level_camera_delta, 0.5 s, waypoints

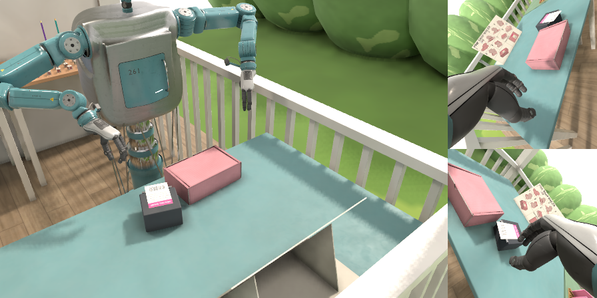R -364 687 1008, 13 98 -16, 87 -19 -46, 37, tips 15 21 124, 21 73 125, 4 73 125. L 77 685 1377, 0 100 0, -5 -1 100, 40, tips 15 -19 124, 21 -75 125, 4 -74 125. Base. Camera 1628, -1 55 84, 100 2 0

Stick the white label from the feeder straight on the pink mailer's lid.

R576500496461553460499t500501500i500500501m500499501 L500500500500500500501t500500500i500500500m500500500 B500500500
